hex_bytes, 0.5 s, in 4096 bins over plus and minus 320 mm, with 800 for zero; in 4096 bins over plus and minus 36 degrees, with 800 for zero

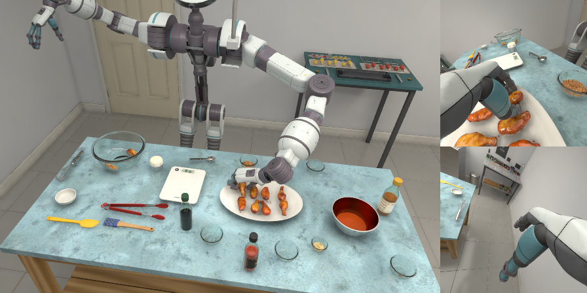R -861 611 1648, 0 100 -1, -54 -1 -84, 119, tips 21 -14 152, 30 130 154, 6 130 155. L 128 1024 1052, -7 94 33, 99 12 -11, 38, tips 22 -28 153, 30 -88 155, 6 -84 153. Base. Camera 1060, 2 61 79, 100 -3 0

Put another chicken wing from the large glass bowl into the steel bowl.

80080080080080080000080080080080080080080080080082E7BB70D8127FD7CCB2D7FF7F37FF8008078008007F7806800800800
